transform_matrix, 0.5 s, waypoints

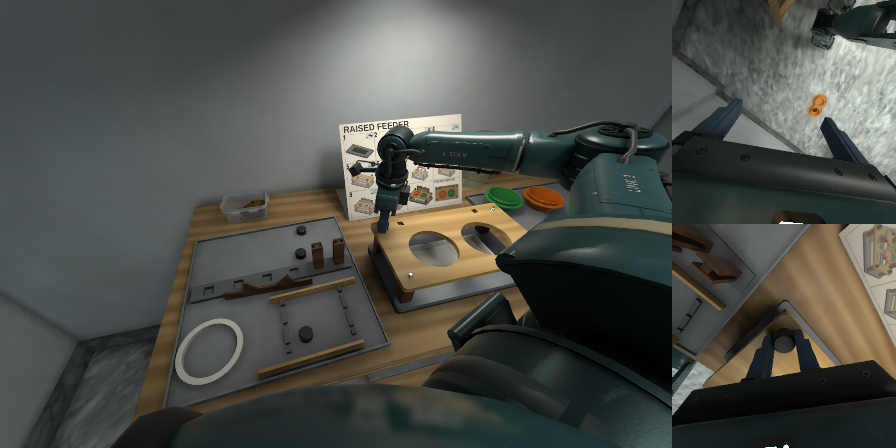R 417 -405 122, 0 -1 -100, 66 -75 0, 29. L 242 410 279, 1 0 -100, -98 -18 -1, 110. Base. Head -34 42. Camera 99 -47 539, 62 -41 -67, -56 -83 0
right matrix: 0.754 0.657 -0.002 0.417 0.657 -0.753 -0.006 -0.405 -0.006 0.003 -1.000 0.122; gripper: 0.029
left matrix: 0.177 -0.984 0.008 0.242 -0.984 -0.177 0.001 0.410 0.000 -0.008 -1.000 0.279; gripper: 0.110
base: 0.000 0.000 0.000
head: -0.590 0.733

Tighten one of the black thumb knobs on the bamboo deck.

right matrix: 0.929 -0.371 -0.004 0.417 -0.371 -0.929 -0.004 -0.405 -0.003 0.005 -1.000 0.122; gripper: 0.000
left matrix: 0.177 -0.984 0.007 0.242 -0.984 -0.177 0.001 0.410 0.000 -0.007 -1.000 0.279
